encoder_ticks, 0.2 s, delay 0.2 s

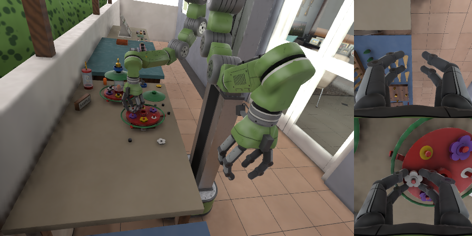R joints -37 -14 48 58 144 112 36, 390 38 66, 0 0 -100, -82 58 0, 21, tips 19 -17 147, 18 20 147, -18 20 147, -18 -18 147. L joints 83 1 62 53 70 -159 -16, 133 655 269, 0 0 -100, -100 3 0, 36, tips 18 26 146, 18 -26 146, -18 -26 146, -18 26 146. Torso joints 842. Base. Camera 390 944 611, -22 -81 -54, -97 18 13
1626,1887,2591,2709,3682,3320,2457,21,19,-17,147,18,20,147,-18,20,147,-18,-18,147,2997,2061,2755,2656,2840,240,1870,36,18,26,146,18,-26,146,-18,-26,146,-18,26,146,842,0,0,2048

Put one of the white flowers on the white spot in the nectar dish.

1626,1859,2651,2731,3639,3398,2415,43,18,-29,147,18,30,147,-18,30,147,-18,-28,147,2997,2061,2755,2656,2840,240,1870,36,18,26,146,18,-26,147,-18,-26,147,-18,26,147,842,0,0,2048
